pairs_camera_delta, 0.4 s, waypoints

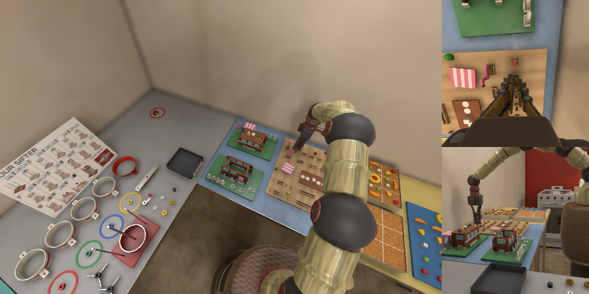R 459 -5 1075, -1 59 81, 45 -72 53, 7. Base. Camera 935, 0 -59 -81

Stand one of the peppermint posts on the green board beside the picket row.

position x=-19 y=-27 z=-57 grip=-2 | base forward=+0 left=+0 turn_left=+0.0
